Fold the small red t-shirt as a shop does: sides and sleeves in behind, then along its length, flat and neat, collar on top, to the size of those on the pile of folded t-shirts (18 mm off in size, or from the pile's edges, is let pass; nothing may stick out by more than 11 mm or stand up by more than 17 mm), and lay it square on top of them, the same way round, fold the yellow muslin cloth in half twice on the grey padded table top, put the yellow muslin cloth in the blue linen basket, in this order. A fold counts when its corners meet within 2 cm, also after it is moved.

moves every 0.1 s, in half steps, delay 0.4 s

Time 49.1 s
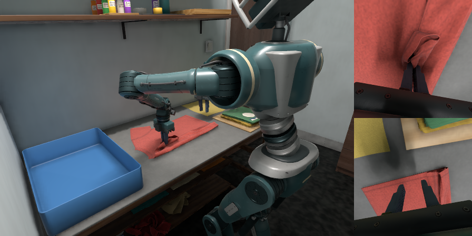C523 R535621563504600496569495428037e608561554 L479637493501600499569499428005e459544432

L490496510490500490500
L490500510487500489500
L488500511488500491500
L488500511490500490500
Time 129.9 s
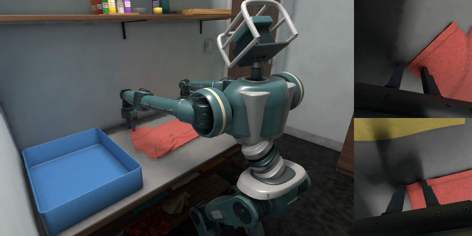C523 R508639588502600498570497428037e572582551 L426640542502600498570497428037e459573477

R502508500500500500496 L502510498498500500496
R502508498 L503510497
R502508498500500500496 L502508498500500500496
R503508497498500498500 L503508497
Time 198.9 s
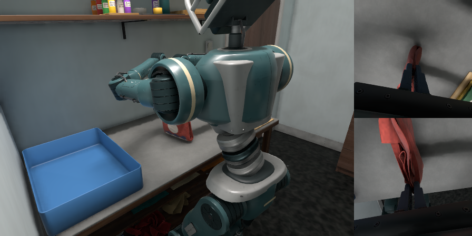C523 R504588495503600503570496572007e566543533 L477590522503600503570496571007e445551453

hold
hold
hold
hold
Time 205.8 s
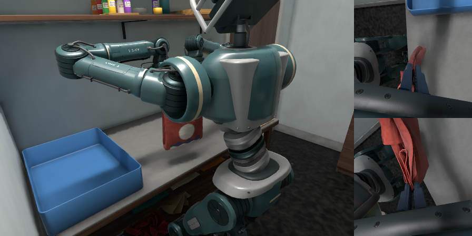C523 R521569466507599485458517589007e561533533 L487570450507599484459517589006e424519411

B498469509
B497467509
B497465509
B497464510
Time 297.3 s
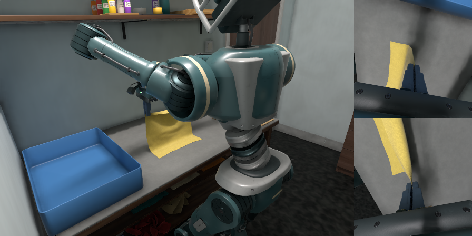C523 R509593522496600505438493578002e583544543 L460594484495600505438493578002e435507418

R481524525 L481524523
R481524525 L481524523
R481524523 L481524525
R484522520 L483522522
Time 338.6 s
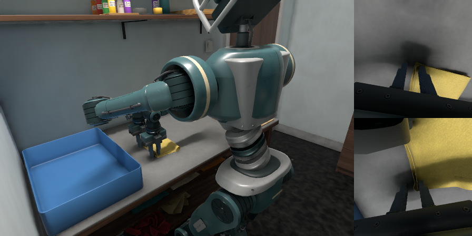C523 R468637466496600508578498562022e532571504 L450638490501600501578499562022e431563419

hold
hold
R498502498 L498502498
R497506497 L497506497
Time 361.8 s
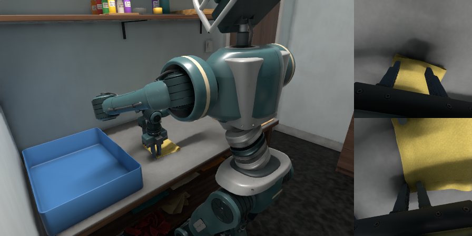C523 R469638467498599510578495562017e532573504 L461633497499600499578501563055e435562429

hold
hold
hold
R503498503
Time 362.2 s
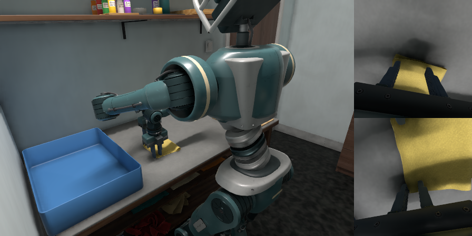C523 R470638467499600510578495562022e532573504 L461633497499600499578501563055e435562429

R501492504
R500488502
R500484500500500500497
R500484500
R500486500500500500505
R503486505498500502500
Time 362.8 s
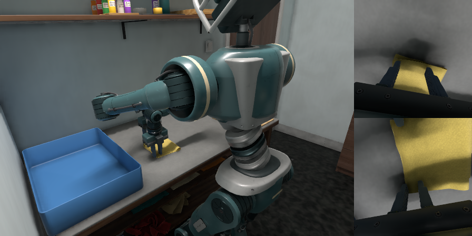C523 R470637468499599510578494562022e533573504 L461633497499600499578501563055e435562429

R509486510498500502509
R512484516498500502500
R514482517498500502507
R514480517497500503500
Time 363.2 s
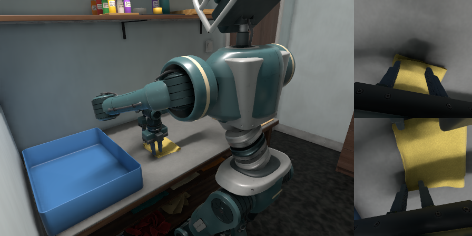C523 R470634468499600510578495562027e532571505 L461633497499600499578501563055e435562429

R514480517497500503504
R514484517498500502500
R511488514
R506492507
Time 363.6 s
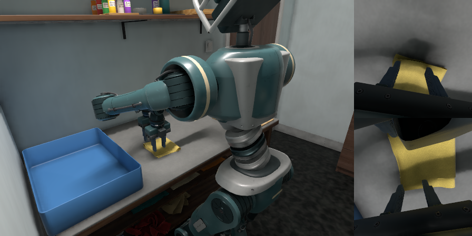C523 R473630471497600508578497562040e536571510 L461633497499600499578501563055e435562429

R502498502500500500500
hold
hold
hold
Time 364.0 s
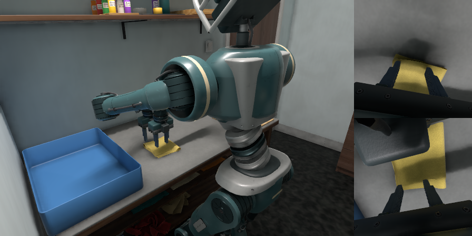C523 R476627475495600507578499562045e539569515 L461633497499600499578501563055e435562429

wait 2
R518480506498500500508 L502496502
R536458512498498500515 L503492503502500498497
R543450517 L505490505
R540454515500500500505e526476535 L505492505
R537470516 L505492505
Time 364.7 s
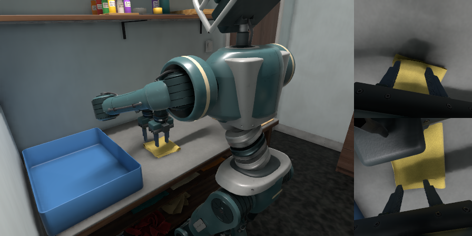C523 R476627475495600507578500562045e540569516 L461633497499600499578501563055e435562429

R534484521 L505492505500500500496
R534490523 L512494508
R539490526500500498504 L521496512
R545490529 L524496513
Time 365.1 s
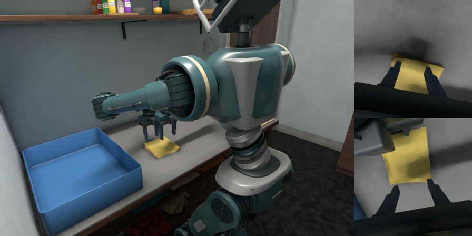C523 R485617478494600507578501563061e546566523 L462631498500600500578500563052e435562429

R550488532 L525496513498500502496
R553486535 L525496511
R556486537500500500505 L525496509
R556486537 L525500502
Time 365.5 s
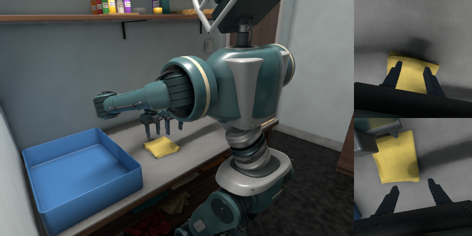C523 R493614483494600506578500563065e553564529 L465629500500600500578500563048e436562431

R558484538 L527506494498500502496
R560484540e571478525 L532510487
R558486538500500498505 L537510483497502503500
R556486537 L539510481497500503500
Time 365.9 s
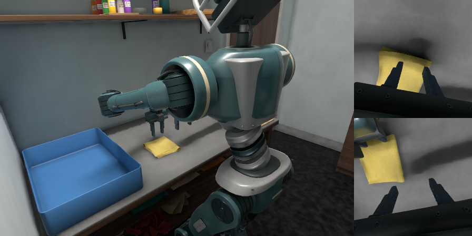C523 R504611490494600507578500563070e565563535 L470628502499600499578501563044e439562436

R556484537 L537508483498500502497
R555486535 L534508486498500502500
R550486532500500500504 L526508490
R546488531 L517512492498500500500
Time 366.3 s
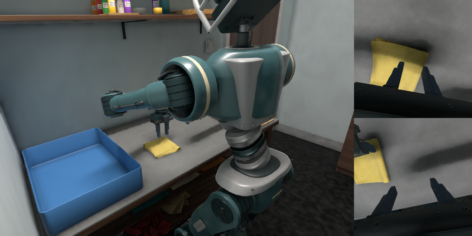C523 R517608499494600507578500563075e581559540 L477630500497600498578504562040e440563437

R541490528 L507518496
R536490525 L502522498
R531492520 L500520498
R517496512
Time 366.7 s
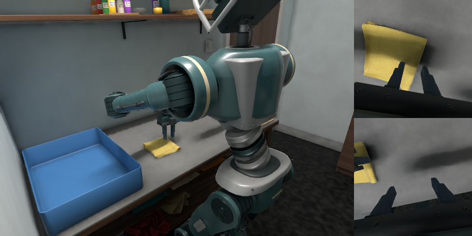C523 R529604507494600507578500563079e597556542 L484632497495600496578506562037e442565439

L500504500
R500500500
L500500500
hold
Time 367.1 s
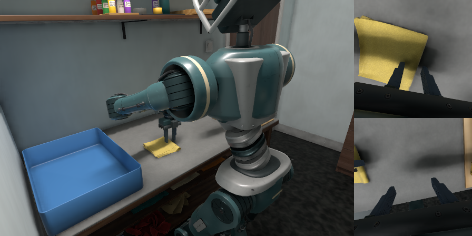C523 R537602512494600507578500563079e609553540 L485636496495600496578506562037e443567439

L500504500
L498508498500500502500
L498510498
L500508498
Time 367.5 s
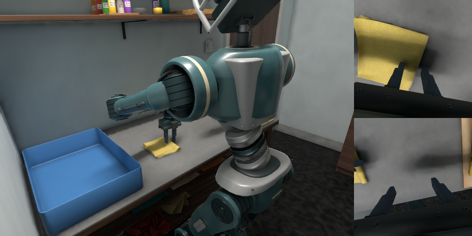C523 R538602513495600507578500563079e609553540 L485637496495600496578506562037e443567439

hold
L500502500
hold
hold
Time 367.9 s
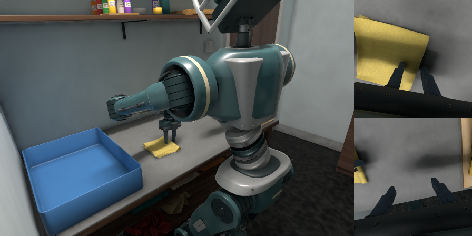C523 R538602512495600507578500563079e609553540 L485638496494600496578507562037e444568439

hold
L500502500
L498506500
L498506500
L500506500
L500506500
L500506500
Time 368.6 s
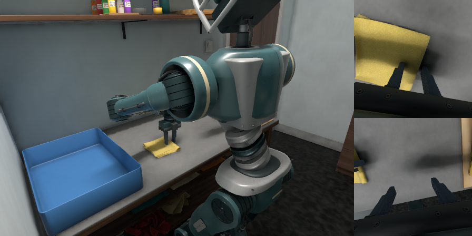C523 R538602512495600507578500563079e609553540 L485639496494600496578507562037e444568439

L500506498
L500506498
hold
hold
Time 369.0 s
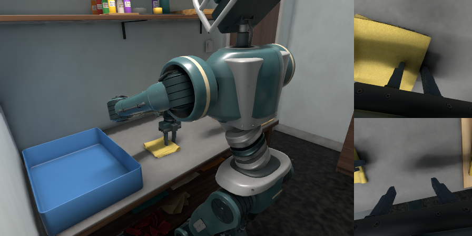C523 R538602512495600507578500563079e609553540 L485640496494600496578507562037e444569439

hold
L500506498498500500496
L497506497
L495506495498500500492
L495506495498500500500
L497506497498500500496
L495506495498500502500
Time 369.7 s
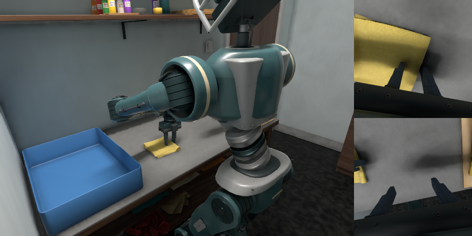C523 R538602512495600507578500563079e609553540 L485640496494600496578508562034e444569439

L497506497498500502495
L495506495
L497506497497500503496
L495506495
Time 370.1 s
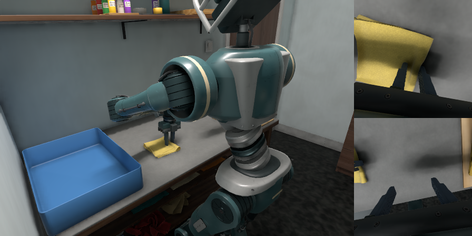C523 R538602512495600507578500563079e609553540 L484640495493600494578509562025e444568439

L495506495495500505491
L492504492494500508491
L492506494494500508494
L495506495495498505494
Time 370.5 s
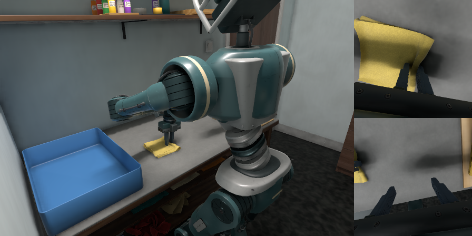C523 R538602512495600507578500563079e609553540 L483640495491599493578512562017e444568440

L495506495498498502495
hold
L495506497498500500500
hold
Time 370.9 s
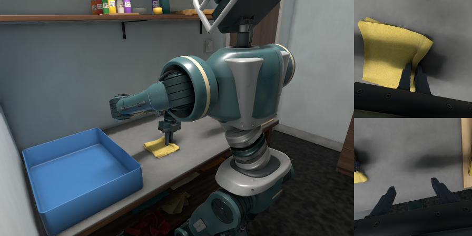C523 R538602512495600507578500563079e609553540 L483640494487599489577517561010e445568441

hold
hold
L495498495
L493490495
